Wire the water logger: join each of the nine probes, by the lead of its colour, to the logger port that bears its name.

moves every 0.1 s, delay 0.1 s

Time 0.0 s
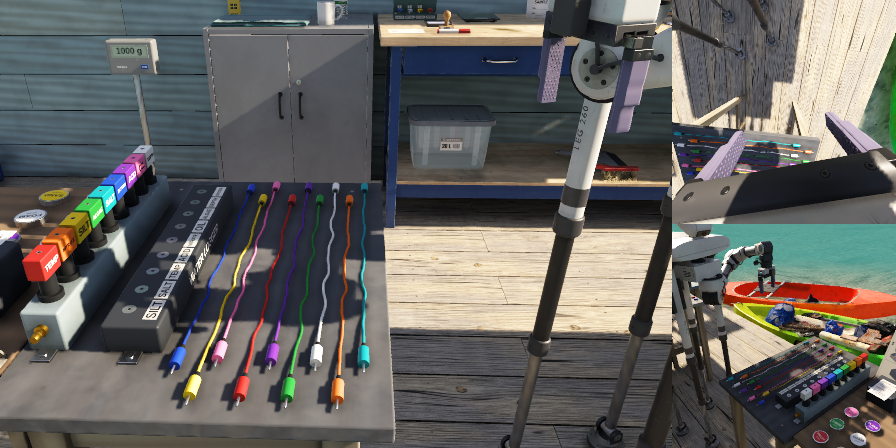C527 R568547405500600500529500404110e654515401

hold
B505502500
B516507500
B528512500
B532513500
B525510500
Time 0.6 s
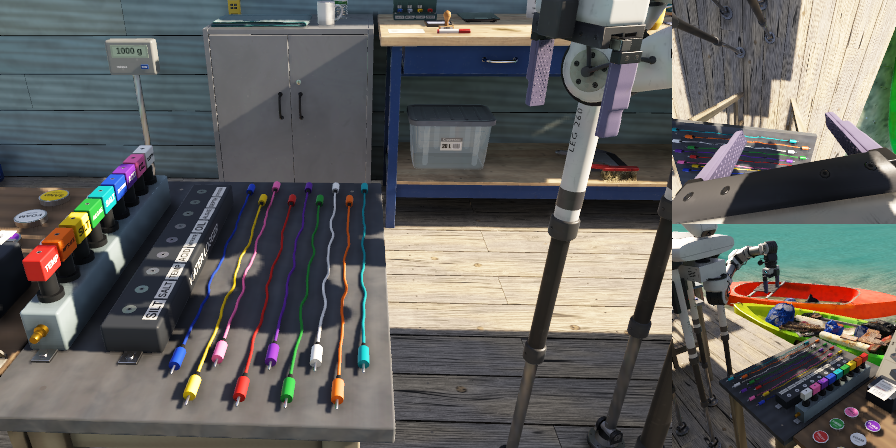C527 R560548398500600500529500404110e646515395

hold
hold
hold
hold
hold
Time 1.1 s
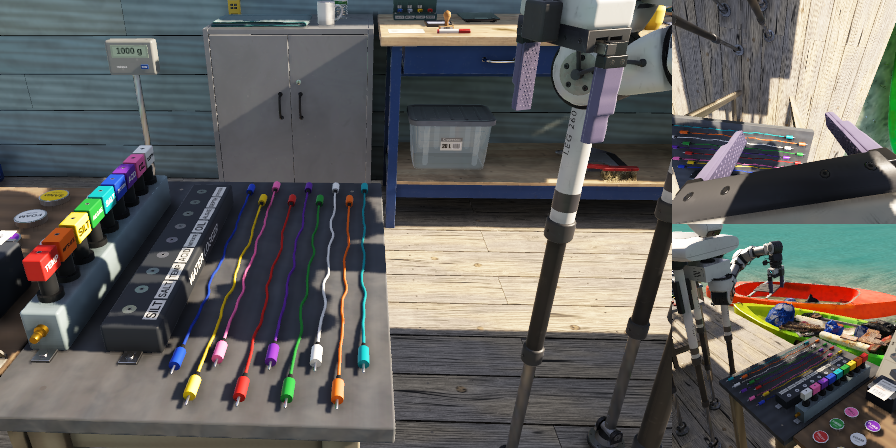C527 R558547397500600500529500404110e644515393

hold
hold
hold
hold
R499500500
R497500502501500501500
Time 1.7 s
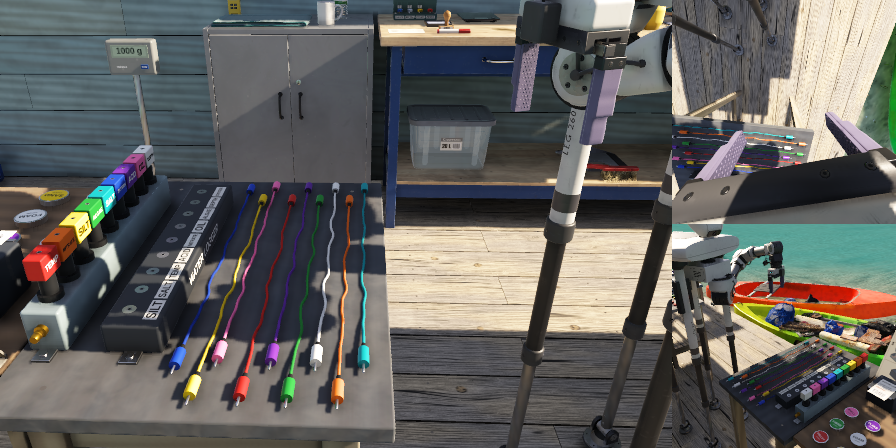C527 R558547397500600500529500404110e644515393

R493501504502499502500
R489502506504498503500
R485503509505497504500
R480503512507496505500
R476502516509496507500
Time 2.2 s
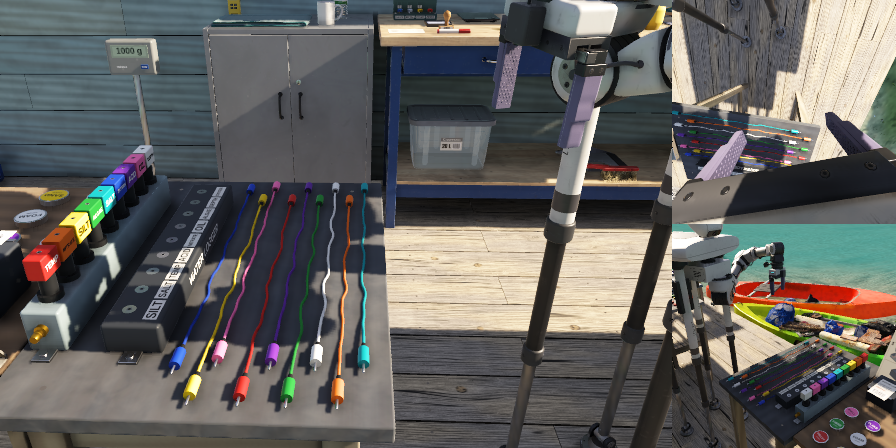C527 R551548401494599508533510406110e640516390

R472502519511495507500e485513486
R469502523513494507500e481514485
R466500527515493507500e479514485
R465498531518492506500e477515485
R463496535521491505500e474518484
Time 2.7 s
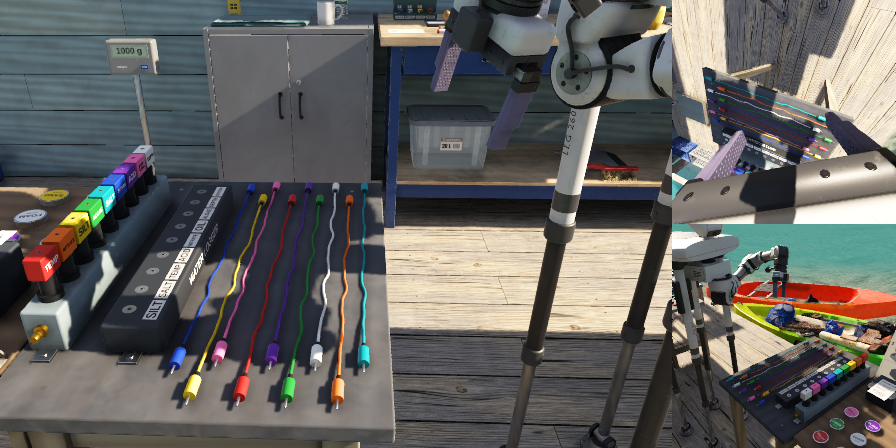C527 R534549414480593532540537416110e630523382

R461493538523490503500e470519484
R460490542525490501500e467519485
R461487546528490499500e464522486
R461484548531489496500e461523488
R462480550533489492500e459523490
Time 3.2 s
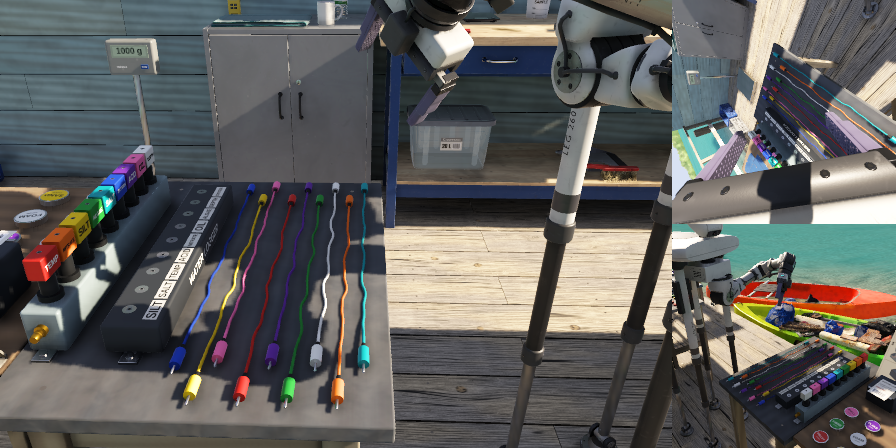C527 R513543438471568567554569453110e611534375

R462478551535490487500e455526492
R463476552536491483500e452527495
R463475552537492478500e449527499
R463474551538493474500e448530503
R463477550539494469500e447532508
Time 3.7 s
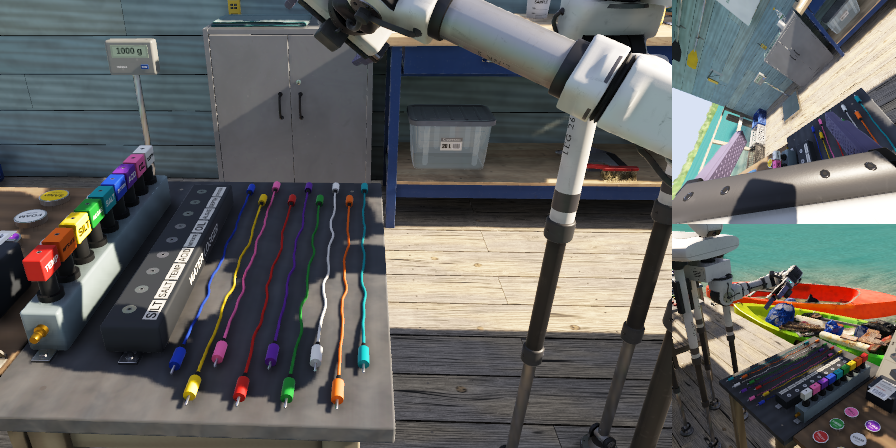C527 R493530466474524594583556509110e584547374

R462480549538496464500e446531513
R460484549537499459500e445529518
R460492551537501455500e447532523
R459501553535503452500e448535529
R459511556533504448500e449534535
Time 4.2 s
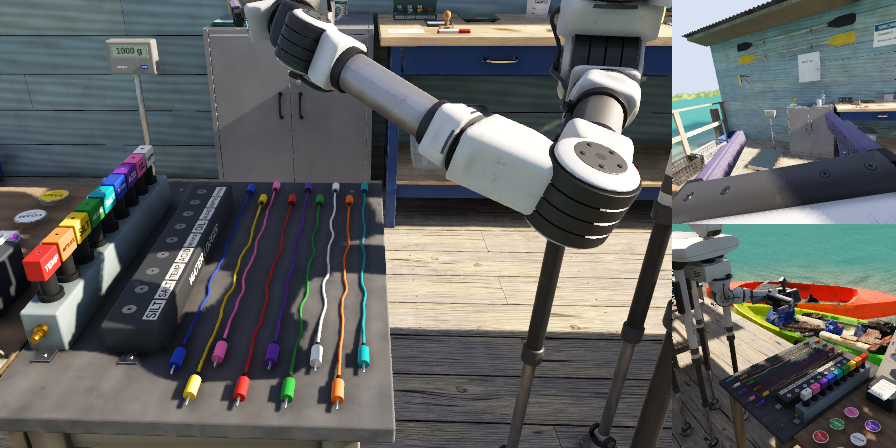C527 R472524494473479594593468519110e555563385

R461522561531506445500e452533540
R465535567529507442500e456532544
R472548574526507440500
R480555574523507440500
R480536545521504443500
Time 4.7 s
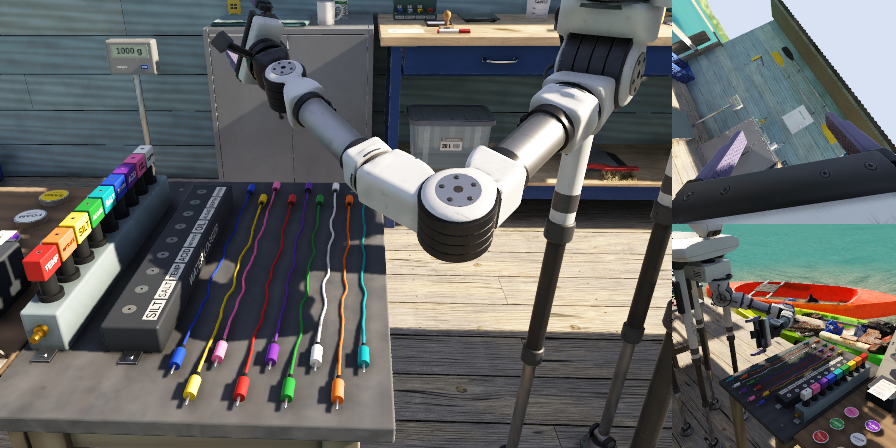C527 R455544531455473585513404476110e532580409

R476510510519500448500
R476495492518498451500e489468497
R481496491517497451500e490465496
R486500494516496452500e492466496
R492503496515495453500e492467499
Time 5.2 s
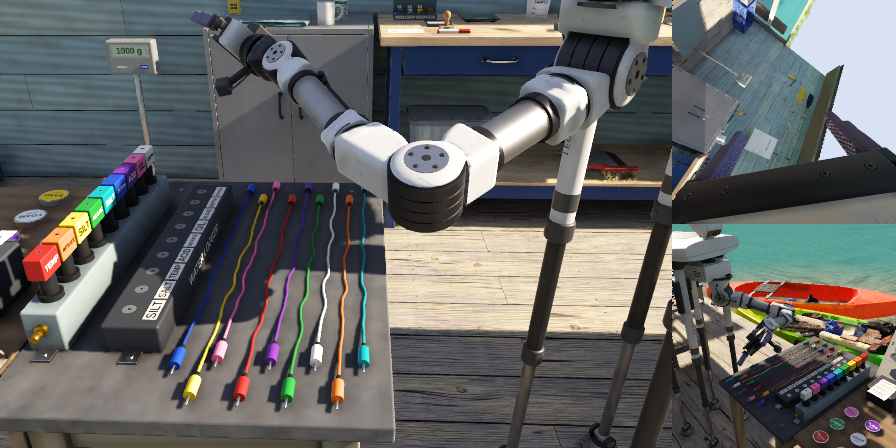C527 R444546532438497578435445447110e526567410

R498505498514495453500e494467498
R503509500514494453500e494470501
R501518501515490453500e493482506
R498527502515486453500e491491511
R497532501515484453500e492498511
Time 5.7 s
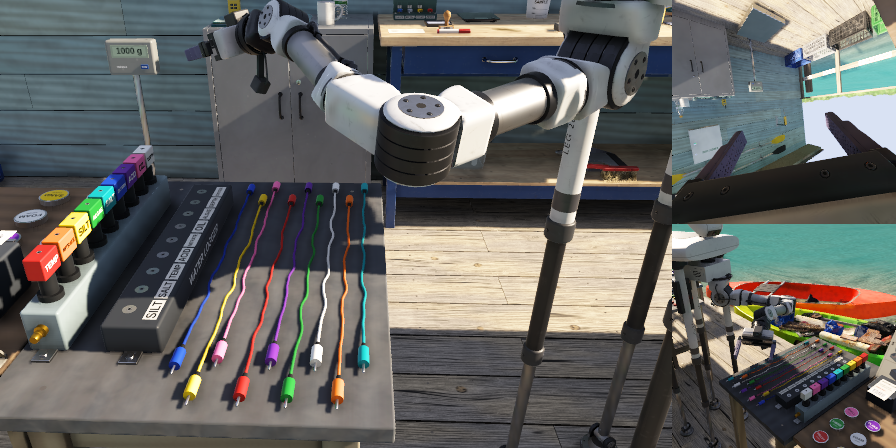C527 R443554532440532573432528432110e522555413

R498532498515483455500e493502511
R502531497513482457500e494503510
R505529498511482458500e494502510
R509526499510482460500e494501510
R511524500508482462500
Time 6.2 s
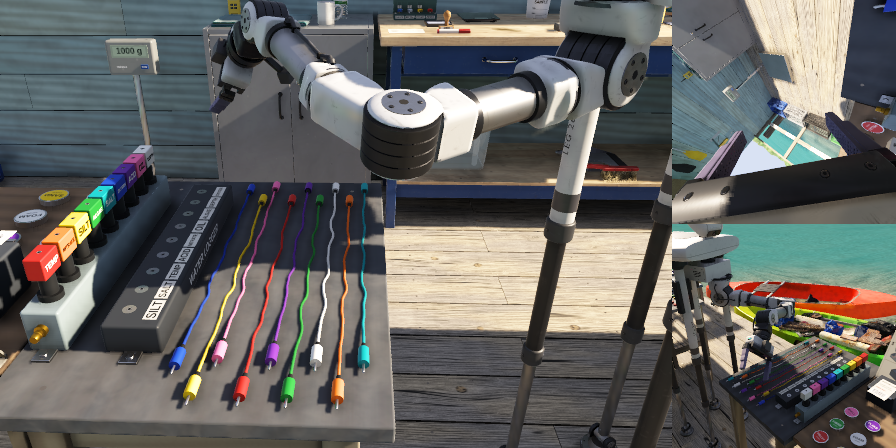C527 R445570531456560567501575433110e519556418

R514521500506482464500
R515519500505483466500
R516516500504484468500
R515514498503484470500
R510513491502483473500
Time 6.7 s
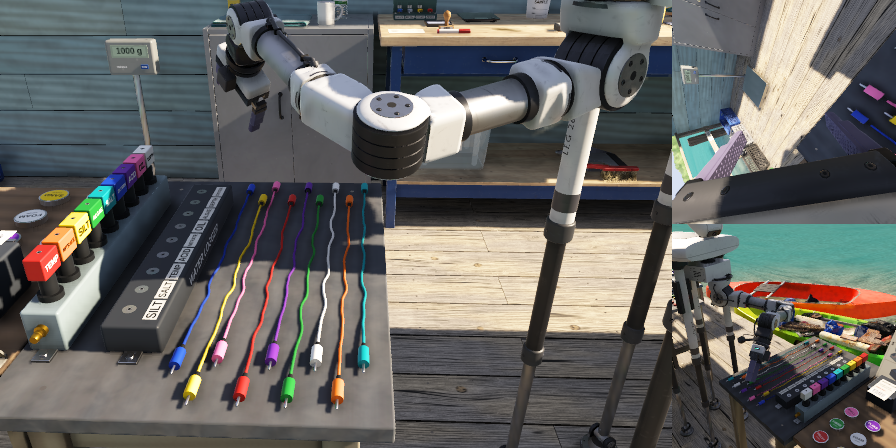C527 R452580531479575562564559451110e516559423

R505513484502483476500
R503512482502483478500
R503511484501484479500
R503510486500486481500
R503508487500488484500
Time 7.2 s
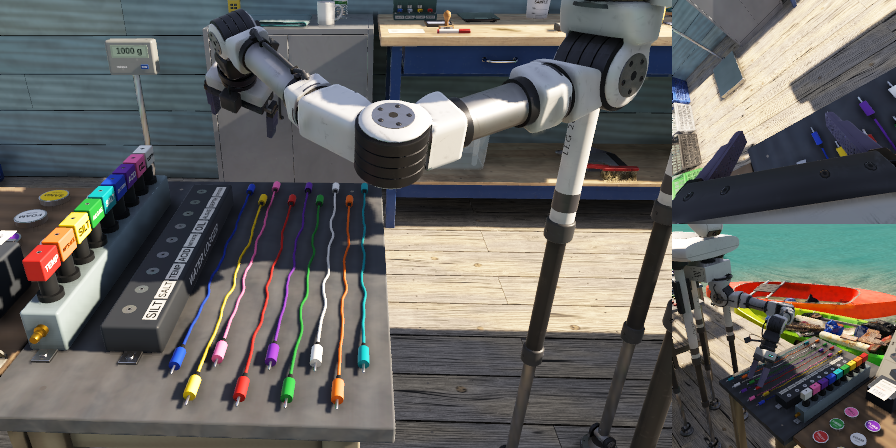C527 R455587523493579560594526476110e517561422

R504507488500489486500
R503506490500490487500
R503505492500492490500
R503503494500494492500
R502502495500496494500
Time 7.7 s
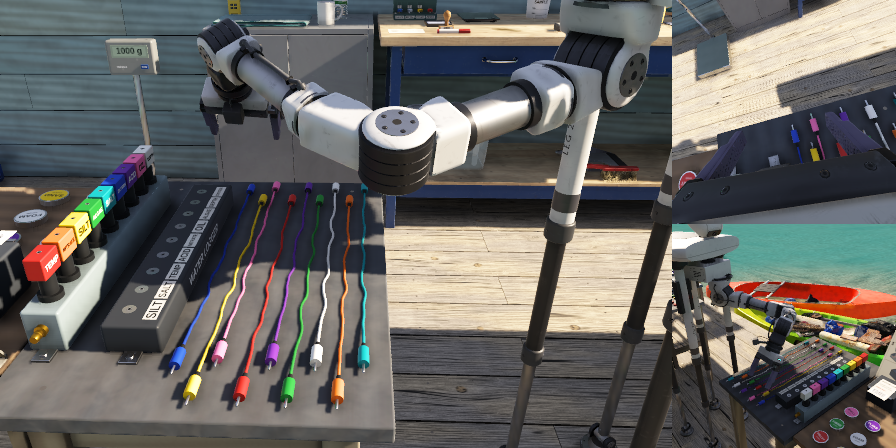C527 R456590517501580560600504493110e519563420

R501502497500497496500
hold
R500500500500500499500
hold
R500500500500500500500
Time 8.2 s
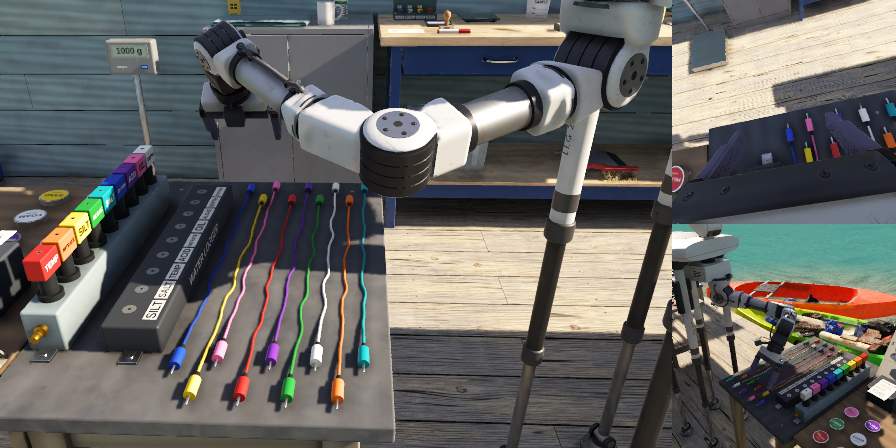C527 R457590517503580560600500495110e519563420

hold
R500502499500500500460
R500509499500500500460
R500516498500500500460
R500519497
R500519497
